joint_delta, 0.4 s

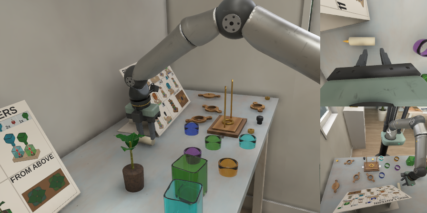R joints -10 54 -15 72 4 55 90, 681 -20 56, -1 -16 -99, -100 2 0, 37. Torso joints 467. Base. Camera 209 742 489, 45 -83 -34, -89 -46 -6

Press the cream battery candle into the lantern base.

R583475603529453451168501
